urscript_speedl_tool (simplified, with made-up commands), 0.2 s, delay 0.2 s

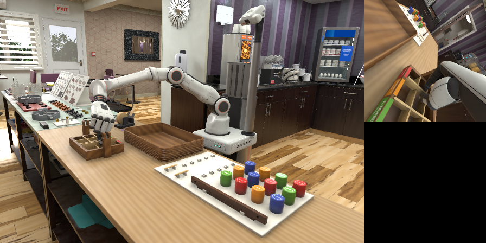R -384 410 1141, -21 94 -27, 60 -9 -79, 0, tips 21 55 176, 23 76 177, 9 64 89, -14 60 80, -31 59 73. Base. Camera 1248, 1 25 97, 100 -3 0

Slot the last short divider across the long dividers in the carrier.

speedl(in_tool([0.000, 0.003, 0.008, 0.00, 0.00, 0.00]), a=5)
rq_move(255)
set_thumb([0.000, 0.000, 0.000])
set_index([0.000, 0.000, 0.000])
set_middle([0.000, 0.000, 0.000])
set_ring([-0.002, 0.007, -0.006])
set_little([0.000, 0.000, 0.000])
set_base([0.000, 0.000, 0.00])
